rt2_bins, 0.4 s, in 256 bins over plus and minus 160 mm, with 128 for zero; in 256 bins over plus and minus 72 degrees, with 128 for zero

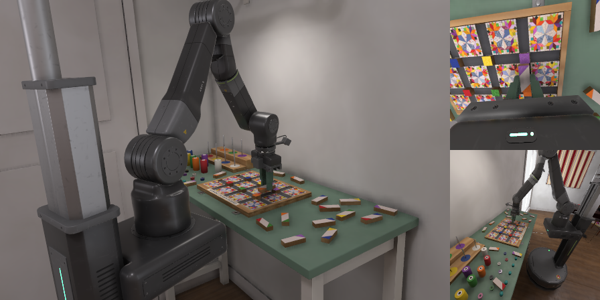R 506 -15 52, 10 8 -99, -28 -96 -10, 21. Base. Camera -456 -707 478, 72 66 -24, 66 -75 -6

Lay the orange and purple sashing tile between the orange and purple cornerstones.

0 125 128 119 129 132 128 255 128 128 128
